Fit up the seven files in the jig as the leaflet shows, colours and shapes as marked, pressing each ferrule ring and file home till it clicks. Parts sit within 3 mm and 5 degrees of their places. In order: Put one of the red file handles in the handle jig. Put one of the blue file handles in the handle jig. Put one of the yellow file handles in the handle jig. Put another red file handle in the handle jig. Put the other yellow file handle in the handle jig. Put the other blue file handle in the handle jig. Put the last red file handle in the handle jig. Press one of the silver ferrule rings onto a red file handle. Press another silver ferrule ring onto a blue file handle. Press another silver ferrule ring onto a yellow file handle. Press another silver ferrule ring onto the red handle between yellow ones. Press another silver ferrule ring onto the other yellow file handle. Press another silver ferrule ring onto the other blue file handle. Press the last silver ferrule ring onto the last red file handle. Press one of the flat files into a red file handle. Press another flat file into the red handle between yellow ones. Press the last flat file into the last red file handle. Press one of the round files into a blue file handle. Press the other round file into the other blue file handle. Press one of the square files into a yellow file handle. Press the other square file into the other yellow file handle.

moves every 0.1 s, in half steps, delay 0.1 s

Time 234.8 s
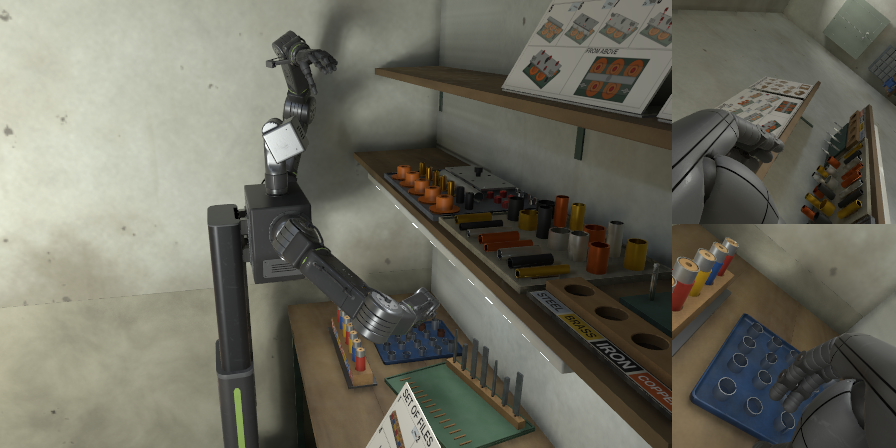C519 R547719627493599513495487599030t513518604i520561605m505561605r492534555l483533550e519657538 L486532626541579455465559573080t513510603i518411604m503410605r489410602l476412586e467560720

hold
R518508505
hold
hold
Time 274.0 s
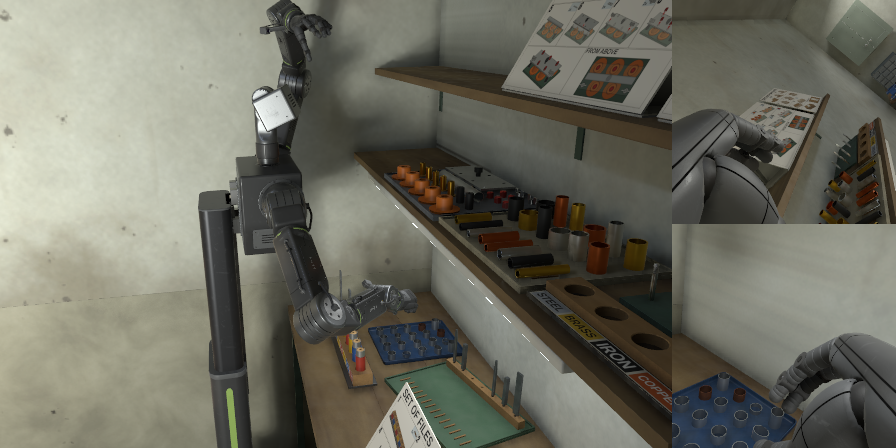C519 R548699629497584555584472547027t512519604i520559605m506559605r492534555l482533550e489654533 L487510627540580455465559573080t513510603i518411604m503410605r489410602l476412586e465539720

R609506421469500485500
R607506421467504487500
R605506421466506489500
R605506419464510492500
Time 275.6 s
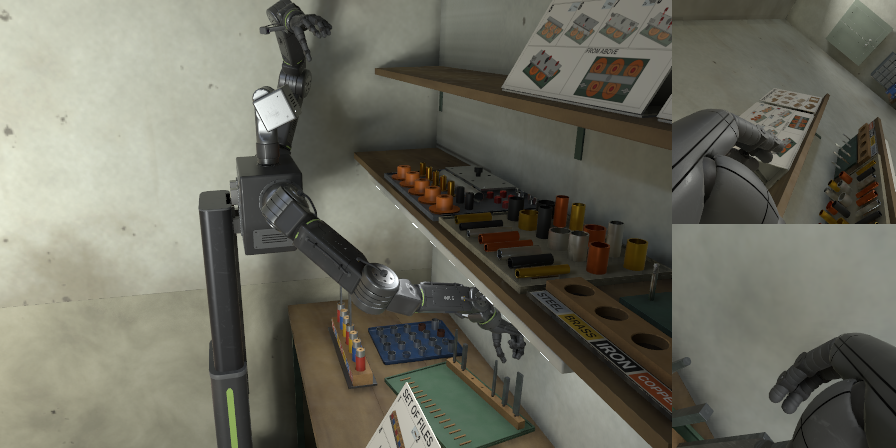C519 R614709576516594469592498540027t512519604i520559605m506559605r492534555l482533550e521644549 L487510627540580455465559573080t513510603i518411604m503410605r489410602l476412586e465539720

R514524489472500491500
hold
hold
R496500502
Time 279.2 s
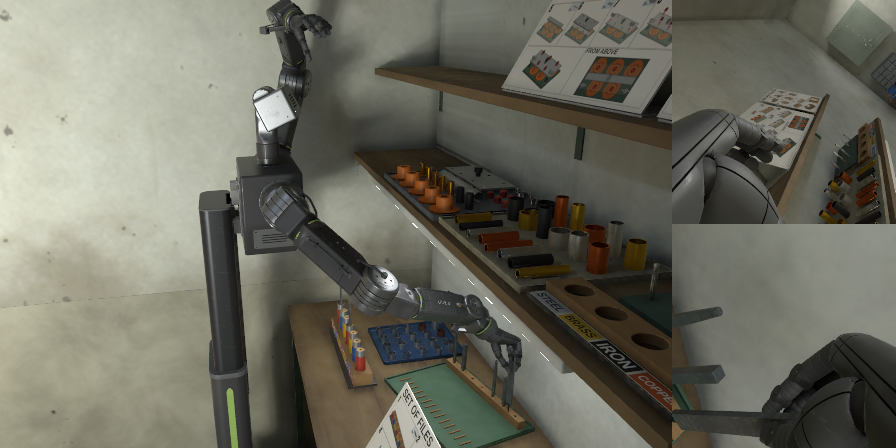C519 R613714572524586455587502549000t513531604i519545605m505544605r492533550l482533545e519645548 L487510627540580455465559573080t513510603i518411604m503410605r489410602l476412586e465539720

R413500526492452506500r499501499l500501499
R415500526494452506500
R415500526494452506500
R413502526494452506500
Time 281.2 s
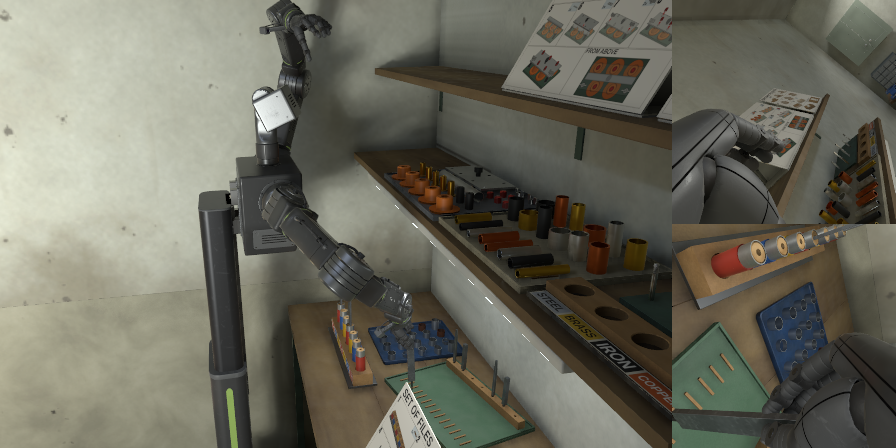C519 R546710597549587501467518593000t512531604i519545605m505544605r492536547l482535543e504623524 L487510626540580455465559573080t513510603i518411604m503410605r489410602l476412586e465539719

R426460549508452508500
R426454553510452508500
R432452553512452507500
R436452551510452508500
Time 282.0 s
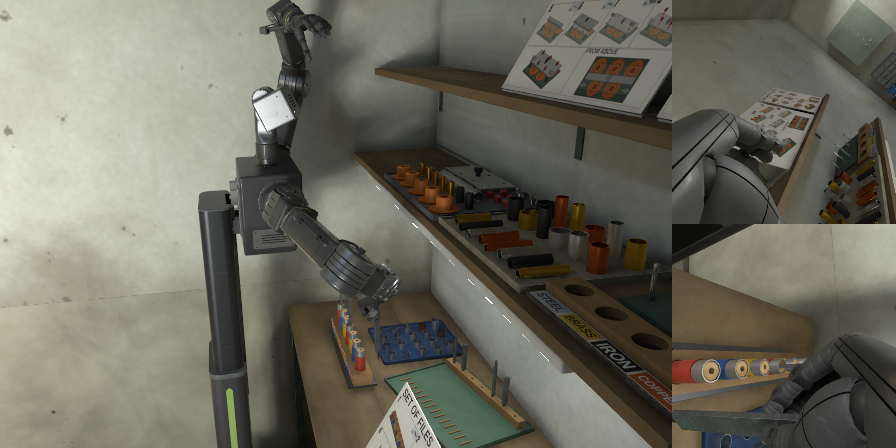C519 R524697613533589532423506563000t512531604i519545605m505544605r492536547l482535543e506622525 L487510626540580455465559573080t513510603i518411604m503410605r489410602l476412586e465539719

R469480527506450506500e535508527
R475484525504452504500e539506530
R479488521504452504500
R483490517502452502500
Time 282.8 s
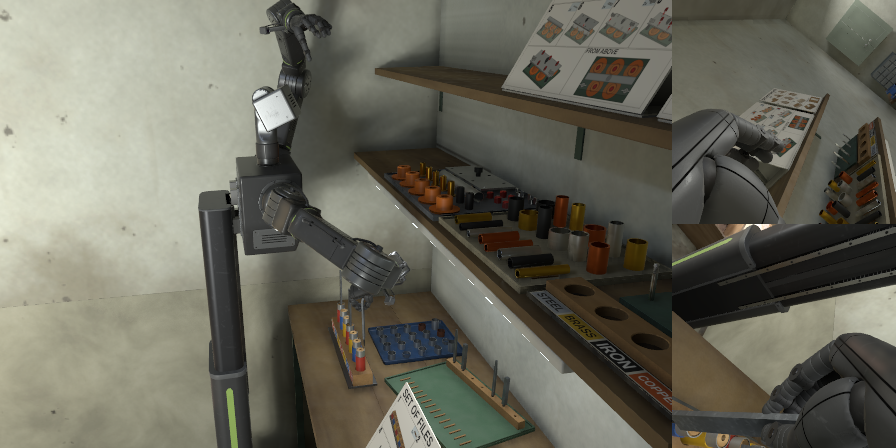C519 R516692620506587548401500512000t512531604i519545605m505544605r492536547l482535543e517625534 L487510627540580455465559573080t513510603i518411604m503410605r489410602l476412586e465539719

R496504506500462500500
R498504504500466500500
R498502504500472500500e523500525
hold
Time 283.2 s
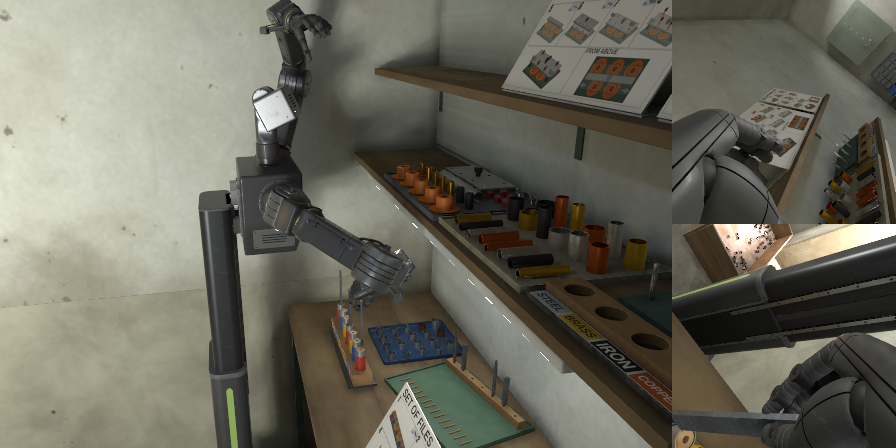C519 R515693621494587549401500489000t512531604i519545605m505544605r492536547l482535543e522627540 L487510627540580455465559573080t513510603i518411604m503410605r489410602l476412586e465539719

hold
hold
hold
R494502496
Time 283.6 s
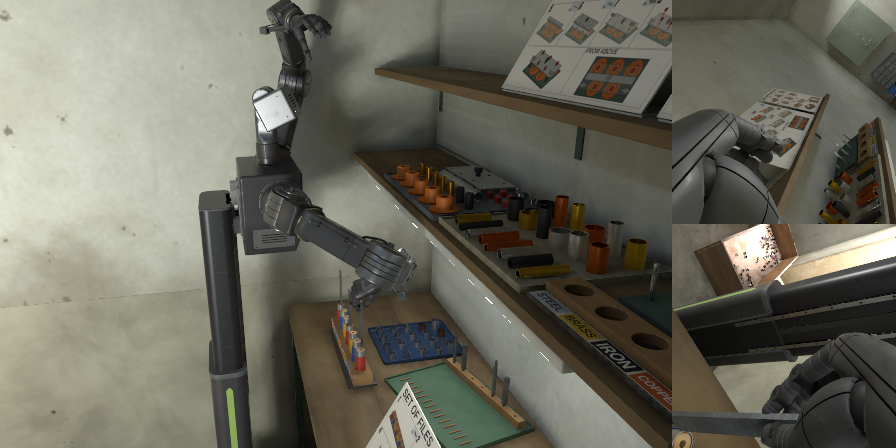C519 R515693621490587548402499482000t512531604i519545605m505544605r492536547l482535543e524626542 L487510627540580455465559573080t513510603i518411604m503410605r489410602l476412586e465539719

R490504492
R490506492
R492506496
R496506500
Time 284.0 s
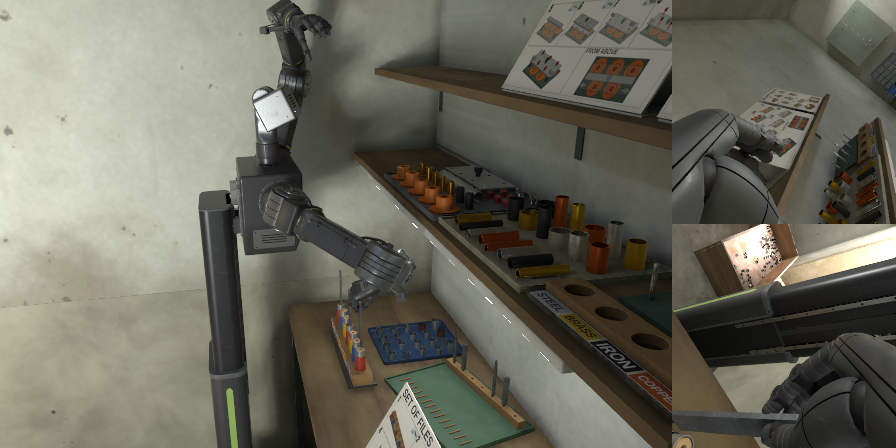C519 R514694620490587548402499482000t512531604i519545605m505544605r492536547l482535543e523626541 L487510627540580455465559573080t513510603i518411604m503410605r489410602l476412586e465539719

R498506502
R498508502
R498510500
R496508500
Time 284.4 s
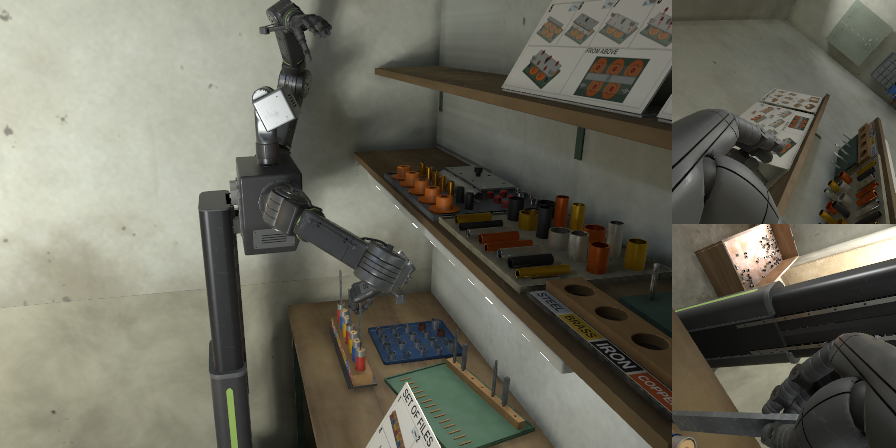C519 R514695620490587548402499482000t512531604i519545605m505544605r492536547l482535543e523627541 L487510627540580455465559573080t513510603i518411604m503410605r489410602l476412586e465539719

hold
hold
hold
R498506502500498500500t501520491i499490496m500490494
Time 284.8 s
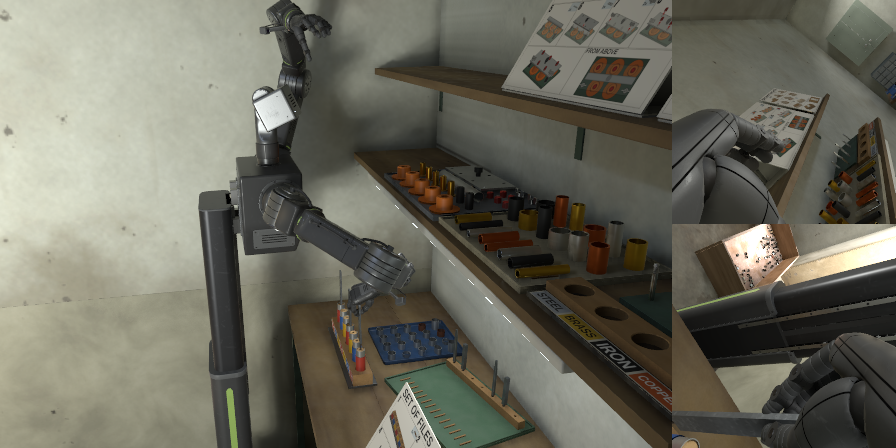C519 R514696620490587548402499482000t512531604i519545605m505544605r492536547l482535543e523628541 L487510627540580455465559573080t513510603i518411604m503410605r489410602l476412586e465539719

R500516502500496500500t503531482i497484492m499485490r500500501
R500524502500494500500t505535478i496482491m498483489
R502526500500494500500t505536478m497482489
R500522500t505535478m497481488r500501500
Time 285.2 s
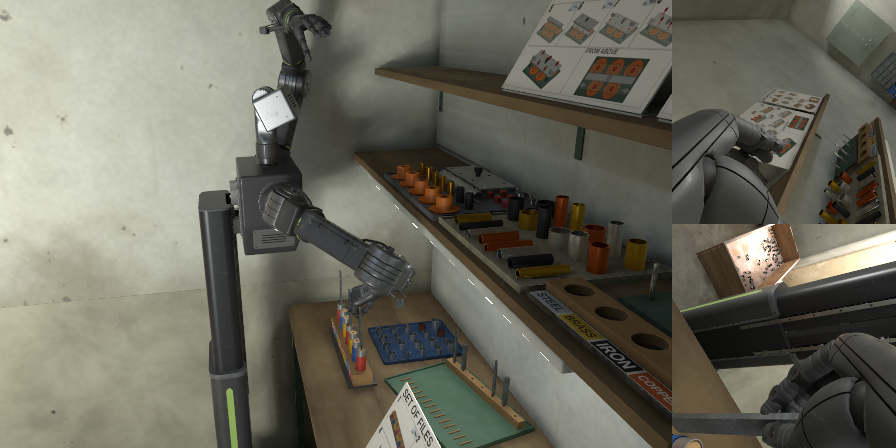C519 R514698620489587548402499480000t511533604i520544605m506545605r492536547l482535543e524629543 L487510627540580455465559573080t513510603i518411604m503410605r489410602l476412586e465539719

R500518500498496500500i496482490
R498516502
R498516502
R498516504
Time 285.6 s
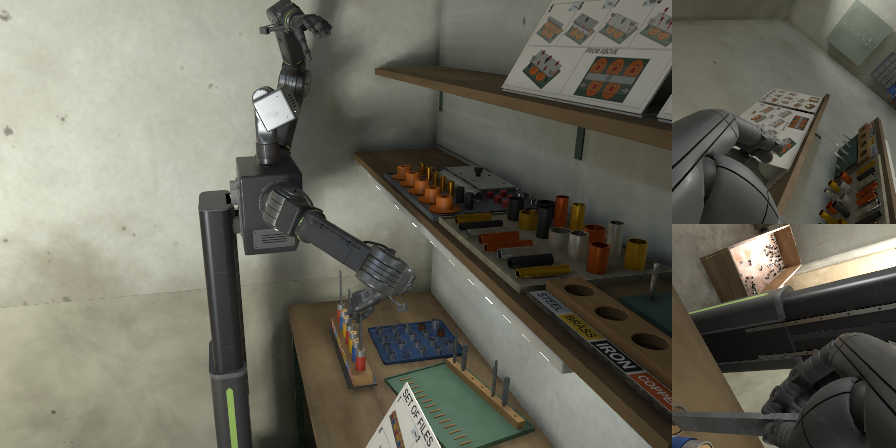C519 R514702620488587547403498478000t511533604i519544605m506544605r492537547l482535543e524631544 L487510627540580455465559573080t513510603i518411604m503410605r489410602l476412586e465539719

R498520504
R498522504
R498524502t508536478r500500499
R498526502
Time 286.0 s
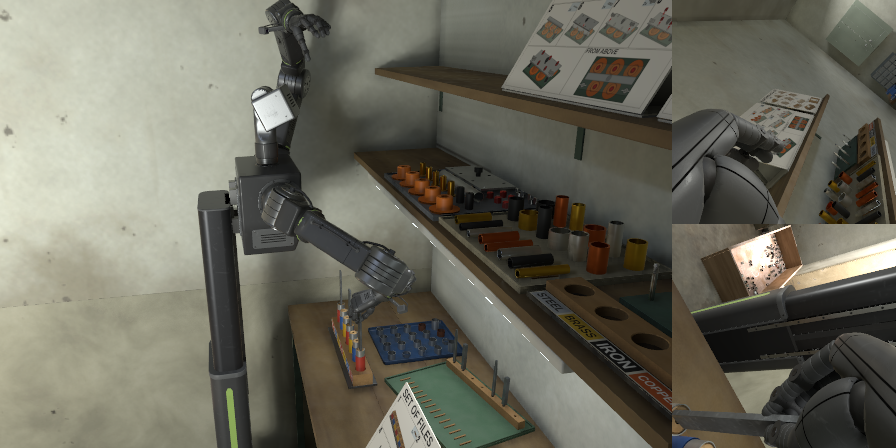C519 R514703621488587547403499477000t510532603i519543604m505544604r492537547l482535543e524631545 L486510627540580455465559573080t513510603i518411604m503410605r489410602l476412586e465539720

R498528502
hold
hold
hold
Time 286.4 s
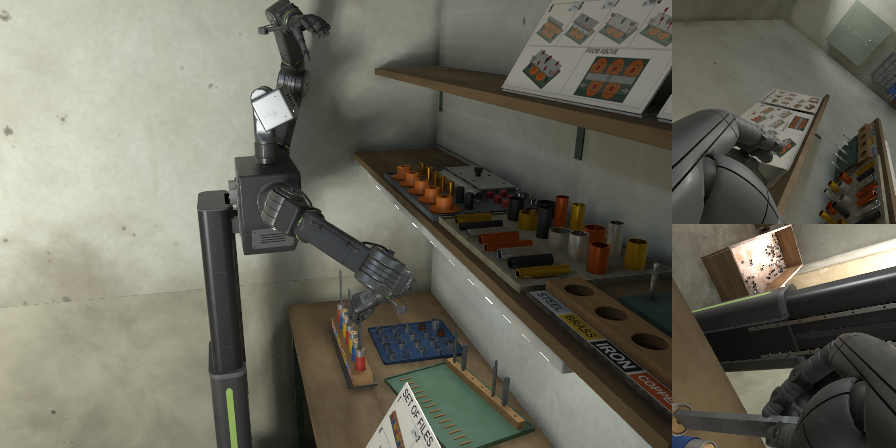C519 R514704621488587548403499477000t508532603i518543604m505543604r492536547l482535543e524632545 L486510627540580455465559573080t513510603i518411604m503410605r489410602l476412586e466539720

hold
R498510500500506500500t509533482i497485493m498485492
R496498500500512500500t509530485i498486494m498486493
R496496502500516500500t508528486i498488494m498487493e496492490
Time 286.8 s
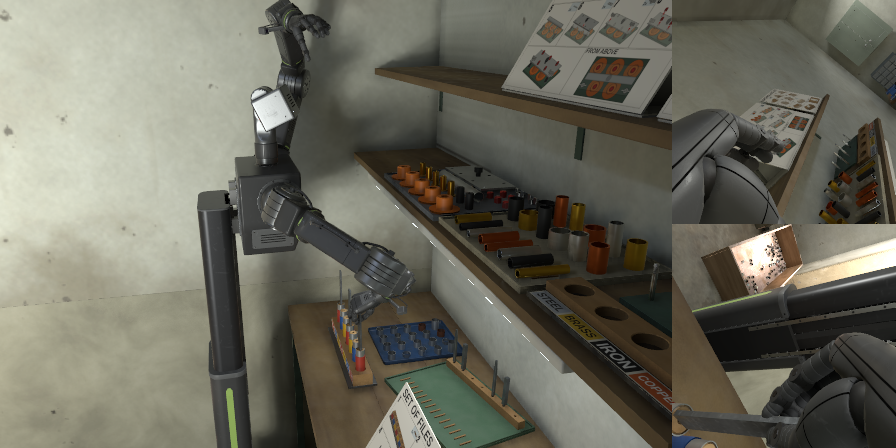C519 R514704621488587548402499478000t508532603i519543604m505543604r492536547l482535543e524632545 L486510627540580455465559573080t513510603i518411604m503410605r489410602l476412586e465539720

R496500502498516500500t507527487i498488494m498488493
Rt507526488m498488494
Rt507526488i502490495m498490495
R496500502t507525489i502490496
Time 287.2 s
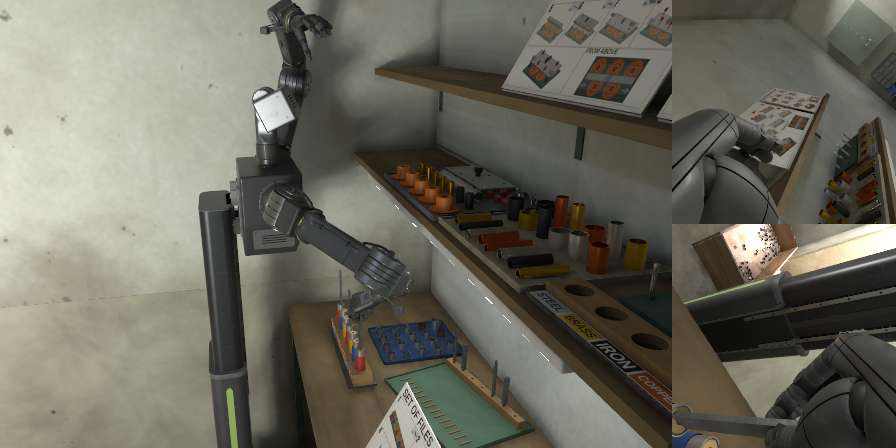C519 R514704621492587548401498486000t508531604i515542604m505543604r492536547l482535543e523631543 L487510627540580455465559573080t513510603i518411604m503410605r489410602l476412586e465539719

Ri501491496
hold
Rt505524489
Rt503513496i500496498m498494497
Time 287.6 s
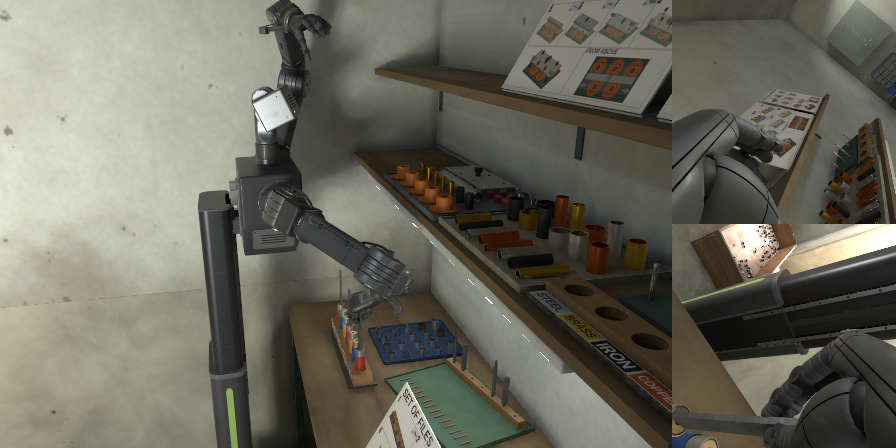C519 R514703621492587548401499487000t509531604i519542604m507544604r492536547l482535543e523631543 L487510627540580455465559573080t513510603i518411604m503410605r489410602l476412586e465539719

Rt501500500i500500501m500499500
R496500500t500499500i500501500m500501500
Rt500499500i500502500m500502500
R498490498t500499499i500503499m500502499
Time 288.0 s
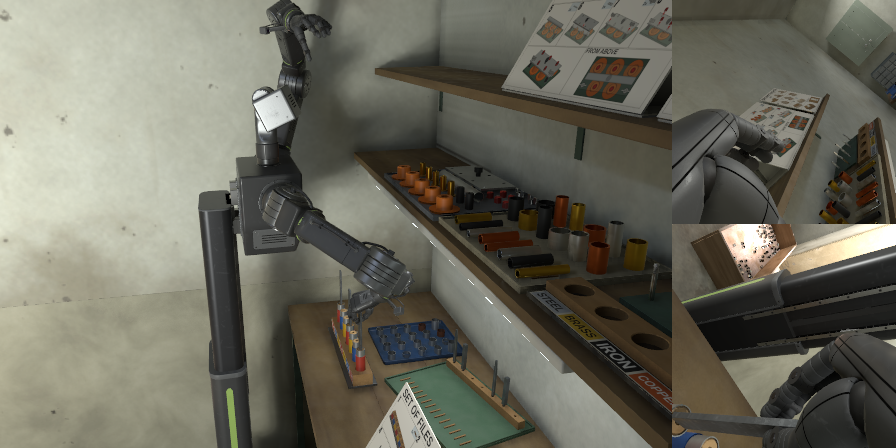C519 R514703621492587548401499487002t509528604i519543605m507544605r492536547l482535543e523631543 L487510627540580455465559573080t513510603i518411604m503410605r489410602l476412586e465539719

R500478494502496500500t500498500i500503500m501503500
R502456492500490500500t502493500i500509500m500510500r500499503l500499503
R502434492500482504500t503490501i501513501m500513501
R504432494498478502500t503493500i501512500m499510500r500498506l500498505
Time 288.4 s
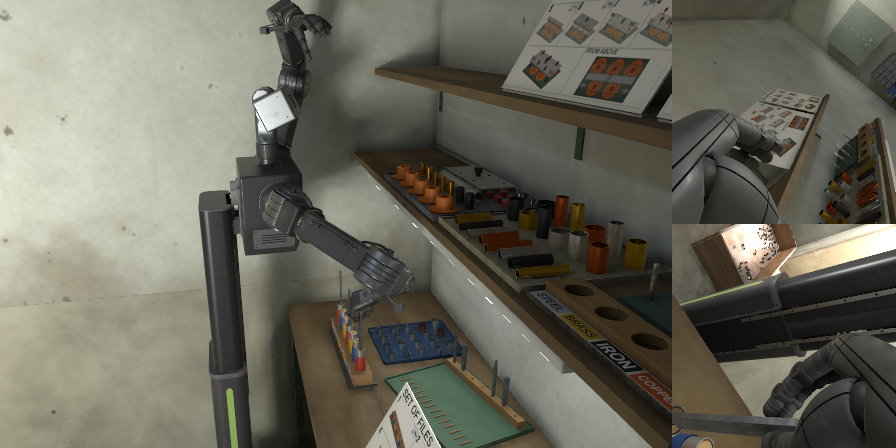C519 R514700620491587548401499485010t509526604i519548605m508549604r492536547l482535543e523629542 L487510627540580455465559573080t513510603i518411604m503410605r489410602l476412586e465539719

R506450494502478498500m498505500r500500503l500500503
R508476494504482496500i500503500m498502500r500501503l500500502
R504490496504488496500r500500502l500500501
Rr500499503l501499502
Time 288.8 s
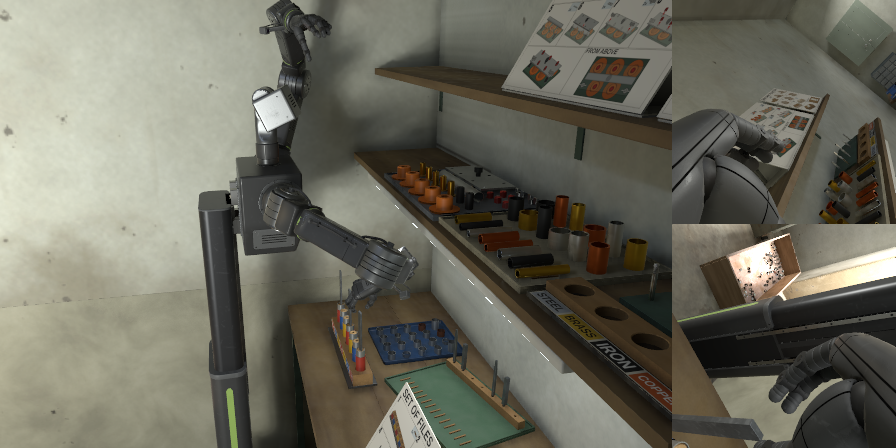C519 R515691619486587547404499473027t512519604i520559605m506559605r492535552l481534548e524626542 L487510627540580455465559573080t513510603i518411604m503410605r489410602l476412586e465539719

hold
R498500500
hold
R498504502t501502500i500498500m500498500
R496524506t501505500i500496500m500496500
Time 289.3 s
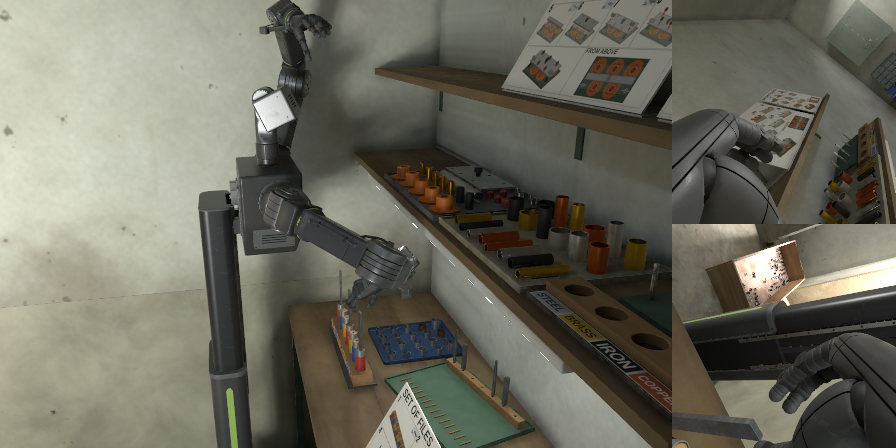C519 R516691618486587548404500471028t512519604i520560605m505560605r492534555l482533550e524626542 L487510627540580455465559573080t513510603i518411604m503410605r489410602l476412586e465539719

R495544512500502500500i500496500m500496500
R495552514t500504500i500496500m500496500
R495544512t500503500i500496500m500496500e509518520
R494528508t500503500i500496500m500496500
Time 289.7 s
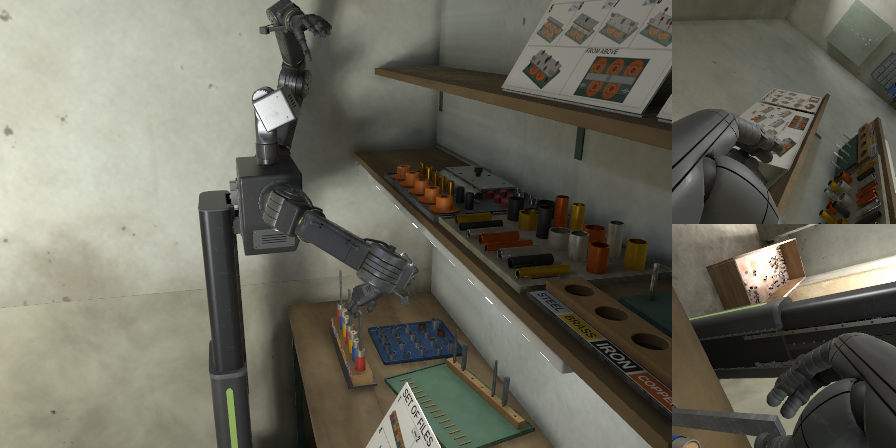C519 R515698620486587548404500472018t513524604i520555605m505555605r492534555l482533550e525629544 L487510627540580455465559573080t513510603i518411604m503410605r489410602l476412586e465539719

Rt500503500i500496500m500496500
Rt500503500i500496500m500496500
R498500502t500503500i500495500m500496500
Rt500504500i500495500m500496500
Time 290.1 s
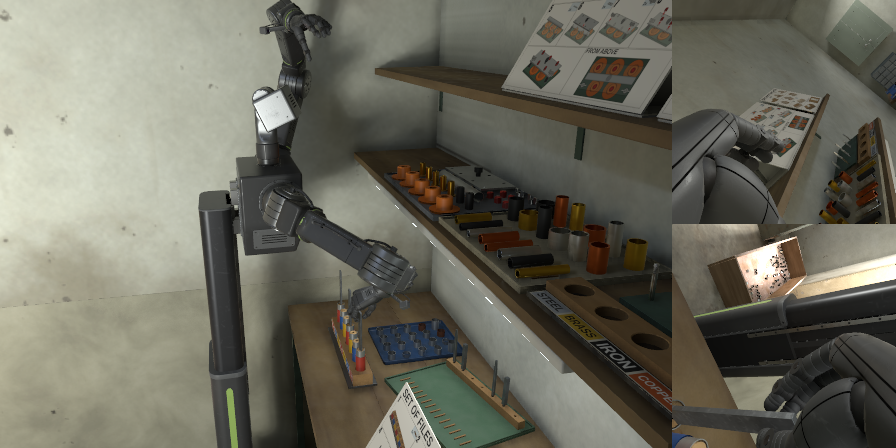C519 R515700621486587548404500472009t513527604i520550605m505550605r492534555l482533550e525630545 L487510627540580455465559573080t513510603i518411604m503410605r489410602l476412586e465539719

Ri500495500m500496500
Rt499504500i500495500m500495500
Rt499499500i500499500m500495500
R498500500500504500500t500505499i499498499m500499499
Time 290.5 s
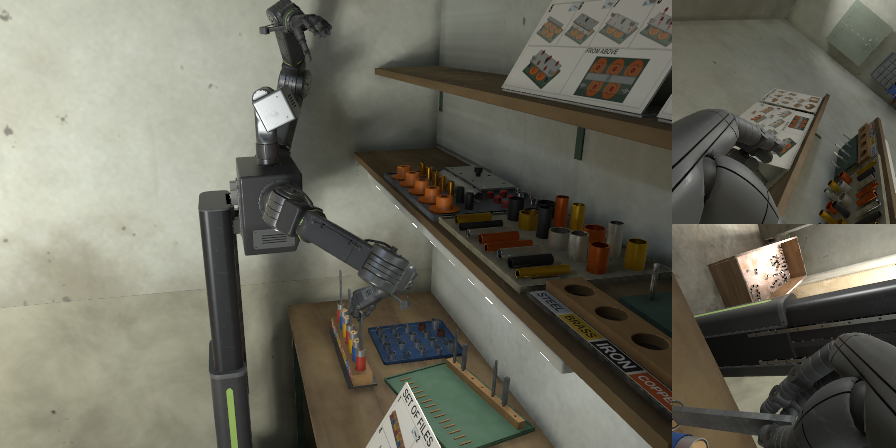C519 R515700621486587548404500472003t513529605i520545606m505545606r492534555l482533550e525630545 L487510627540580455465559573080t513510603i518411604m503410605r489410602l476412586e465539719

R496500500500514500500t502514495i498494497m500496497r500500498l500500499
R496500500500524500500t503523490i498491496m499493495l500500498
R496498500500530500500t503523489i498489495m499491494r500500497l501500498
R494498500500532500500t503522490i497488495m499490494l501500498
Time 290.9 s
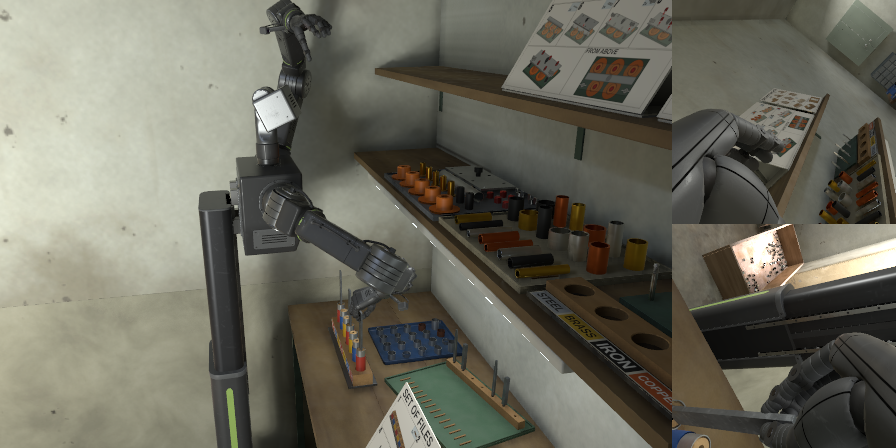C519 R515701621490587549402500480000t513532604i520545605m505545605r492534554l482533548e524630544 L487510627540580455465559573080t513510603i518411604m503410605r489410602l476412586e465539719

R494498500500532500500r500500498l501500498
R496498500500526500500r500500498l500500498
R496498500500516500500m498490495r500500498l500500498
hold
